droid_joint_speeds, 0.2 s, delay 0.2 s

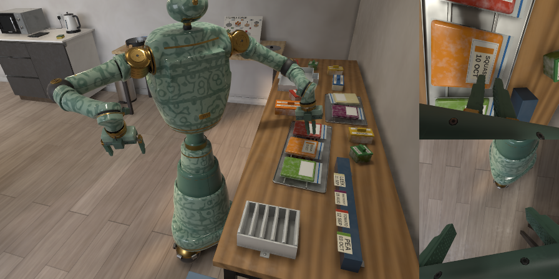R joints 51 83 -53 115 144 -124 100, 294 -397 1094, -31 14 -94, 42 91 0, 110. L joints 25 59 -31 108 83 -107 13, 425 405 979, 18 14 -97, 76 60 23, 14. Torso joints 448. Base. Camera 1216 -491 1702, -75 36 -55, 46 89 -6

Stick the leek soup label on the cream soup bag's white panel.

[0.00, 0.00, 0.00, 0.00, 0.00, 0.00, 0.00, 0.00, 0.01, 0.00, 0.00, -0.01, 0.00, 0.00, -0.01, 0.87, 0.000, 0.000, 0.000, 0.00]
